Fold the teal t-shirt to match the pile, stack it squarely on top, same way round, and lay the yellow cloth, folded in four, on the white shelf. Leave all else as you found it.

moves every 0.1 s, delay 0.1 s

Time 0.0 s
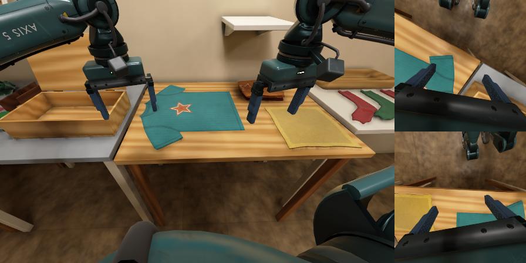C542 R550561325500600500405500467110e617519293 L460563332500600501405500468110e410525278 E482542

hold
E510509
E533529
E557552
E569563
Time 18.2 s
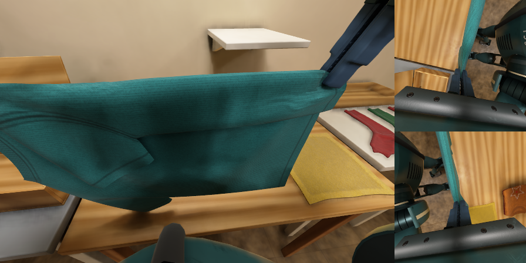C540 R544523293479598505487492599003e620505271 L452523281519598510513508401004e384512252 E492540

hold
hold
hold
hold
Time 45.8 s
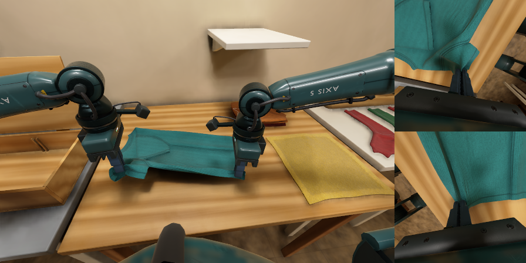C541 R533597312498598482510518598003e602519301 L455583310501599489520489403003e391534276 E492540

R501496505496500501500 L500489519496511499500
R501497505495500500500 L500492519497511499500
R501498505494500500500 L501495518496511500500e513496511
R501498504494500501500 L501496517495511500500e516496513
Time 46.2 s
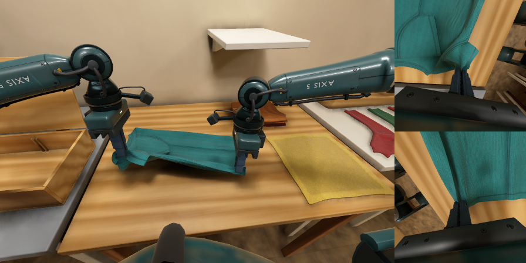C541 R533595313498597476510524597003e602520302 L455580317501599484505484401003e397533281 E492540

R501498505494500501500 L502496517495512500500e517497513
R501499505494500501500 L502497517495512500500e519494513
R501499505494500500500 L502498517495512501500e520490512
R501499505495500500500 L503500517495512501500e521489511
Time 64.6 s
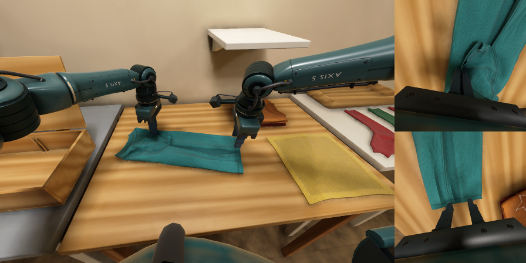C540 R535591338498598518501482598034e602515299 L462601361500600494489494401003e428537299 E492540

L501499506496501501500
L501500505496500501500
L501501505496500501500
L500502505496500501500
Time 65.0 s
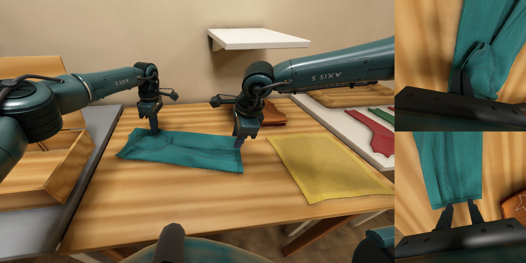C540 R535591338498598518501482598034e602515299 L462601364499599487489487401003e436540301 E492540

L501502504496500501500
L501501503497500500500
L500501503
L500501502499500500500
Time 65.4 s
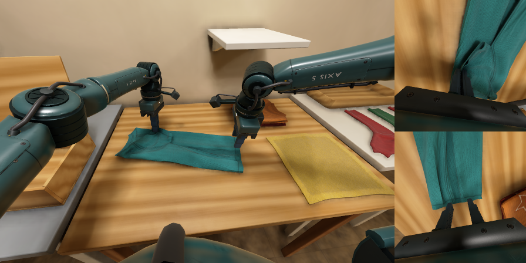C541 R535591338498598518501482598034e602515299 L462601365498599483489483402003e445543302 E492540

hold
hold
hold
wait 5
L499496498
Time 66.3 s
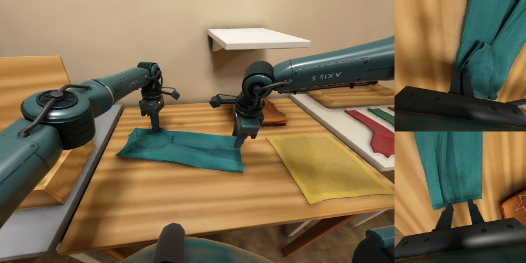C541 R535591338498598518501482598034e602515299 L462601365498598483489482402003e446544302 E492540

L498492495501500500500
L497487492
L496484489501500500500
L496483488502500500500
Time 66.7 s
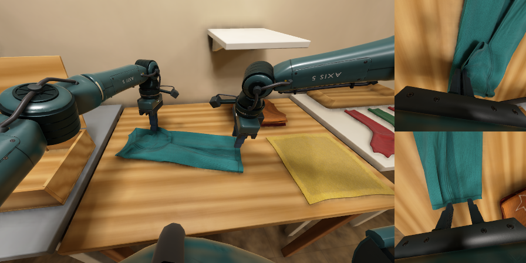C541 R535591338498598518501482598034e602515299 L461596362498599484489484402003e436538300 E492540

L496484487502500500500
L496486486501500500500
L496487485501500499500
L496487485502500499500
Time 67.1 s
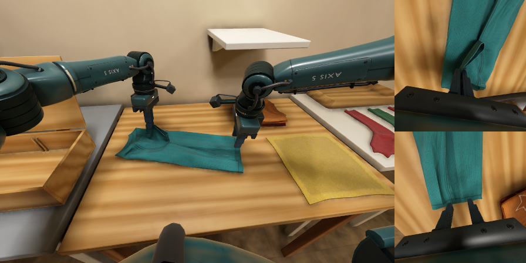C541 R535591338498598518501482598034e602515299 L460591357498599487489486402003e425531297 E492540

L496487484
L497487483501500500500
L497488482502500500500
L496490481
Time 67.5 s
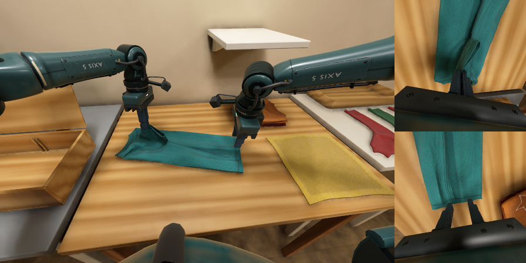C541 R535591338498598518501482598034e602515299 L458585349499600490489490401003e416526292 E492540

L496491481501500500500e483488488
L497493481502500500500
L497494481
L496496481502500499500
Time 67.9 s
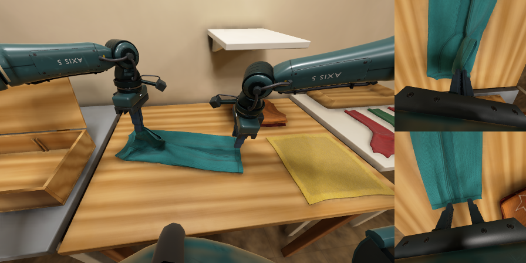C540 R535591338498598518501482598034e602515299 L457582341498600493489493401003e409522287 E492540

L496497481502500499500
L496498481503500500500
L497499481503500500500
L497499482502500499500
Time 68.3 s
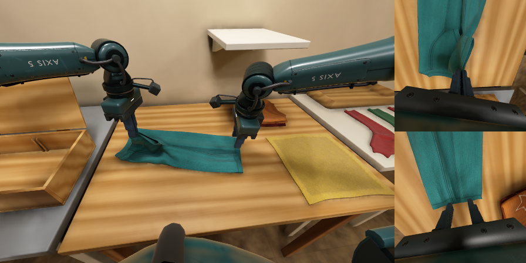C541 R535591338498598518501483598034e602515299 L455581333499600497489497401003e402521282 E492540

L497499485502500499500
L497499489
L498500492501500500500
L499500495
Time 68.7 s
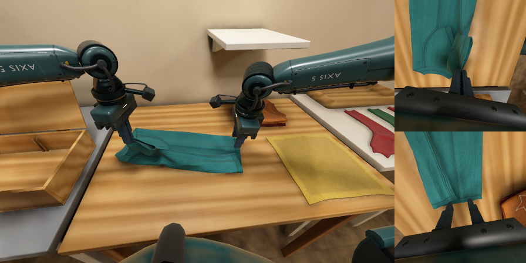C540 R535591338498598518501482598034e602515299 L454581327500600500489500401003e398521278 E492540

hold
hold
hold
hold
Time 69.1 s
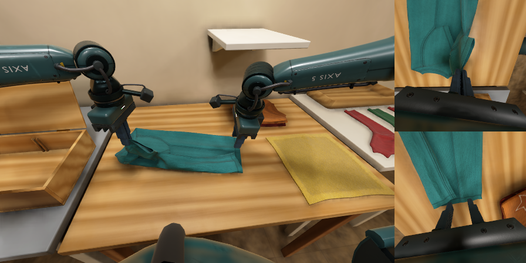C541 R535591338498598518501482598034e602515299 L454581326500600500489500401003e397521278 E492540

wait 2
L500499500500500502500
L501498500501500505500
L501496499501501507500
L501495498501501509500
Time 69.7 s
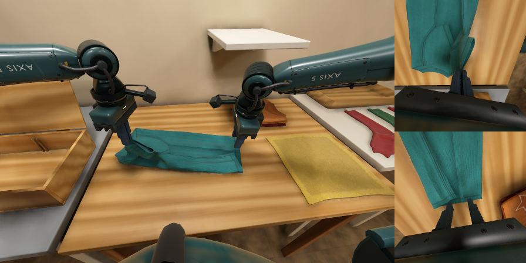C541 R535591338498598518501482598034e602515299 L454580326494600501488500401003e400519279 E492540

L501494498501501510500
L502494499501501510500e516487505
L502494499501501510500
L501494498501501510500
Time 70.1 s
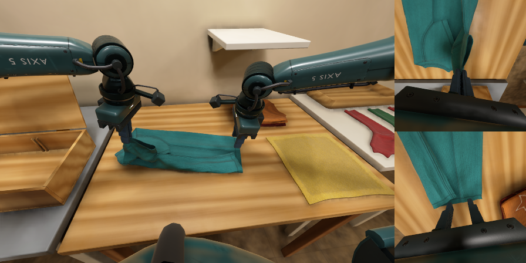C541 R535591338498598518501482598034e602515299 L455577325479598502487499401003e406514281 E492540

L501494498502501510500
L501494498501501510500
L502495499501501509500
L502495499501500507500
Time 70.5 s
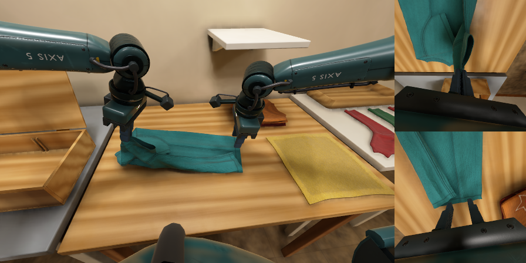C541 R535591338498598518501482598034e602515299 L456575324465594504486499401003e412510283 E492540

L501496499501500506500
L500497499500500504500
L500499500
hold
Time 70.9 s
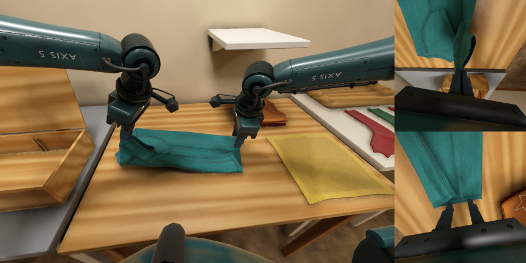C541 R535591338498598518501482598034e602515299 L456573324460591504486498401003e415509284 E492540

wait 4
L500500499
hold
hold
hold
L500502502498501500500
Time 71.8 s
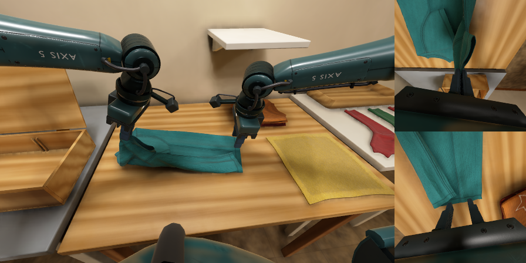C541 R535591338498598518501482598034e602515299 L456573324460591504486498401003e415509284 E492540

L501504505496501499500
L501506508493501499500
L501507510490502498500
L502508511489502498500
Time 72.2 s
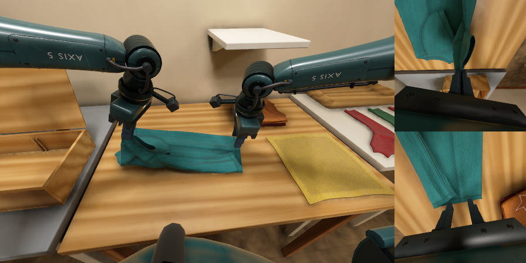C540 R535591338498598518501482598034e602515299 L456576327461592496484489402003e417512287 E492540

L502508511490502498500
L502509511490502498500
L501509511490502498500
L501509512491503497500
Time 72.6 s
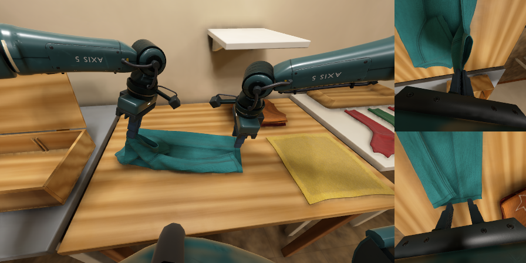C540 R535591338498598518501482598034e602515299 L457579331464592484481476405003e422518292 E492540

L502509512492504497500
L502510512493504497500
L502510513493505497500
L501511513493505496500
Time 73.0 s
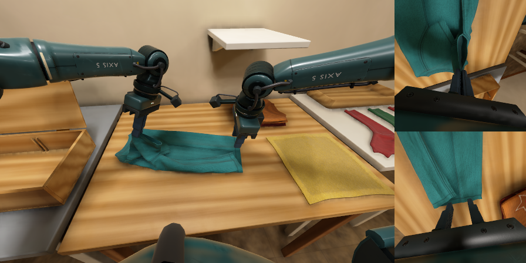C541 R535591338498598518501482598034e602515299 L457583337467591474474465410003e427524296 E492540

L502511513493505496500
L502511512493505497500
L502511511494505497500
L501512511494505497500
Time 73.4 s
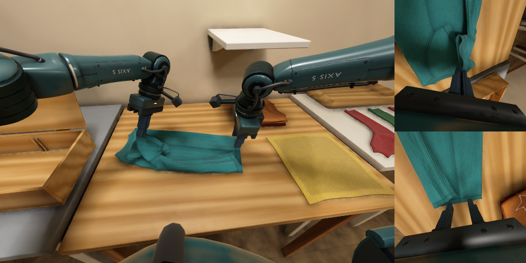C541 R535591338498598518501482598034e602515299 L458588342470590467466458416003e434530299 E492540

L501512511494504497500
L502513510494504497500
L501514509494505497500
L501515509495505497500
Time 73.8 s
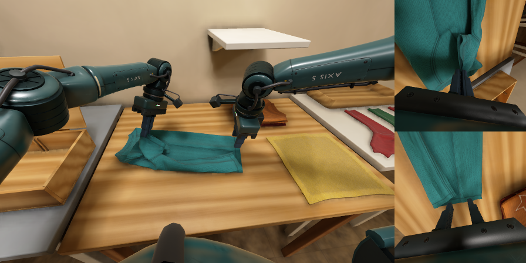C541 R535591338498598518501482598034e602515299 L459593347472588461459452422003e443538301 E492540

L501515508496504498500
L501514506496503499500
L501512505497503501500
L500509503
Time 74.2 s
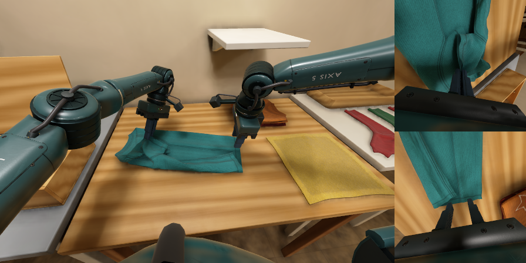C541 R535591338498598518501482598034e602515299 L459599350472586457453449428003e456547301 E492540

L501506501499502501500e528516494
Le522512495
hold
hold
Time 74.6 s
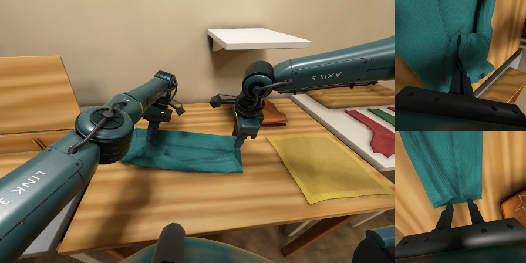C541 R535591338498598518501482598034e602515299 L459601350470585457452447430003e463551300 E492540

hold
hold
hold
L499499502501500499500e485492503
L500496503503500498500e470483506
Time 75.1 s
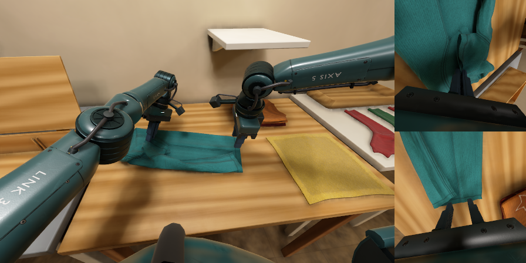C541 R535591338498598518501482598034e602515299 L459601351470586458452448429003e460550301 E492540

L500494504505500497500e468480504
L502494504506500495500e472482503
Re500499499 L503495505506499495500e479485500
L502497506506499495500
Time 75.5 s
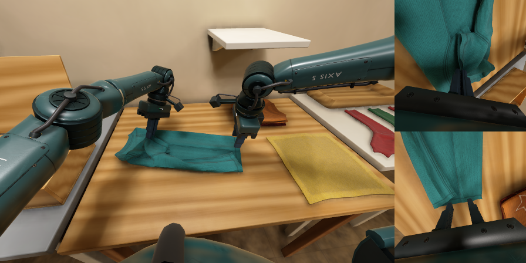C541 R535590338498598518501483598034e602515299 L460598353476591465449458425003e449542302 E492540

L503498507506500495500
L503502506505500496500
L503503505504500497500
L502504505503500498500
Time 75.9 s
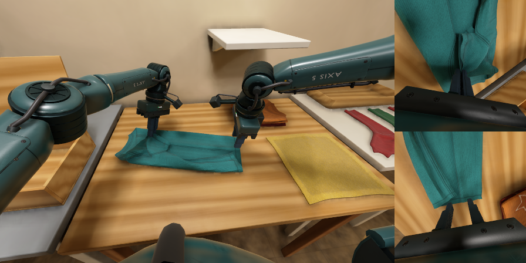C541 R535591338498598518501482598034e602514299 L461599355480594471447465422003e444540301 E492540

L501504504502500498500
L501504503
hold
hold
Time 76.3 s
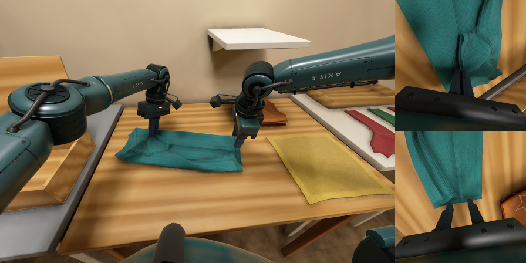C541 R535591338498598518501482598034e602514299 L461600356482595473447467422003e445541302 E492540

L500500500
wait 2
L501500501502499499506
L502500503504499498512
L502499503505499497500
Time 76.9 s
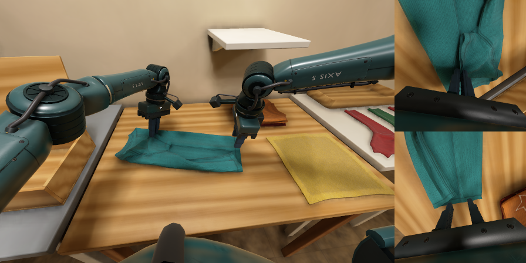C541 R535591338498598518501482598034e602514299 L462600357483595475447470421014e443540301 E492540

L502500503504499497508
L501500503504499498500
L502499503504498498500
L502497503504497497503
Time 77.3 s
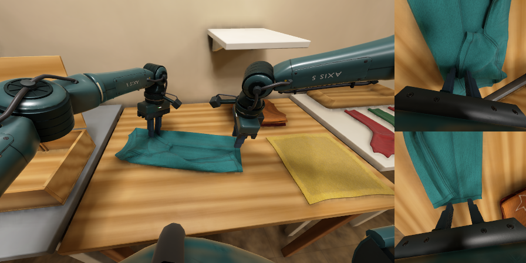C541 R535591338498598518501482598034e602514299 L462600358488598482448478417025e438538301 E492540

L502496503504497497500
L501494503505496497500
L501490502505495497500
L501486502505495497500
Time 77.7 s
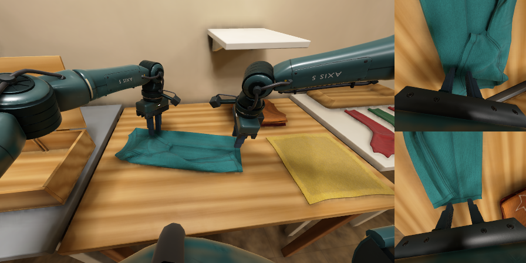C541 R535591338498598518501482598034e602514299 L463597359493599487452485413025e433535300 E492540

L501485502504495498500
L500490498503495499500
L499494493502496499497
L497497487502495499500
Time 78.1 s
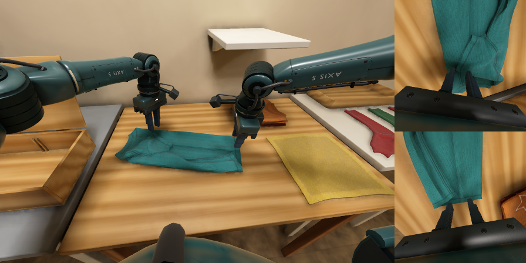C541 R535591338498598518501482598034e602514299 L463593358495600492458491410024e428532298 E492540

L496497483503494499497
L496497481503493499500
L496497481503493498500
L495498483503494498500
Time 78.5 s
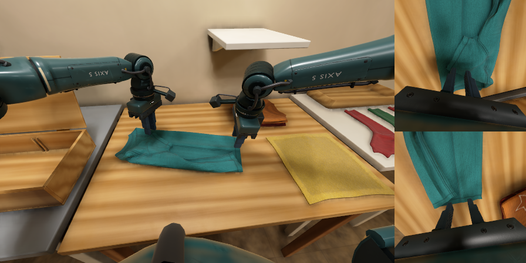C541 R535591338498598518501482598034e602514299 L462591351498600497467496406021e418528293 E492540

L495499483503494499497
L495500482502493499500
L495501482501493498500
L495502481500494496500
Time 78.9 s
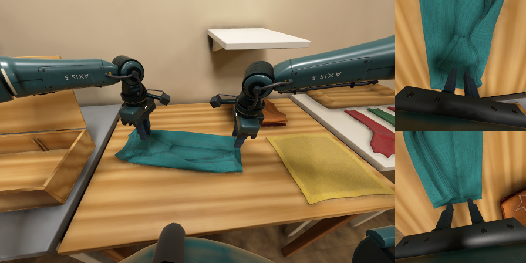C540 R535591338498598518501482598034e602514299 L459591343501600500476500403018e409526288 E492540

L496503479499495495500
L496505479499495495500
L496507480499495495496
L495508483499495495500
